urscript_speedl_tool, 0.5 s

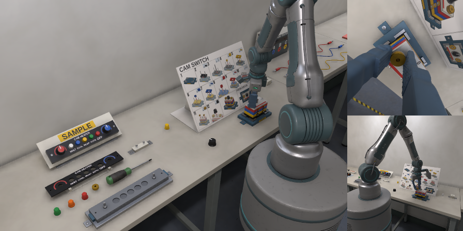R 354 863 1284, 3 99 12, 20 -13 97, 24. Base. Camera 956, 0 59 81, 100 0 0

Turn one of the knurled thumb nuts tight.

speedl(in_tool([-0.014, -0.003, -0.001, -0.01, -0.15, 1.22]), a=5)
rq_move(204)
set_base([0.000, 0.000, 0.000])
